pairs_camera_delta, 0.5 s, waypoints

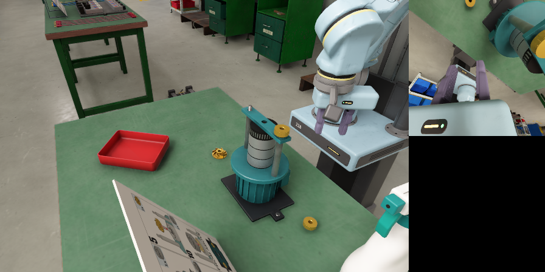R 239 -18 561, 3 81 58, -99 -5 12, 35. Camera 1364, -2 -81 -58

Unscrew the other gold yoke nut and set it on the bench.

position x=-55 y=-44 z=-18 rotation rx=+1.7 ry=+46.7 rz=+33.5
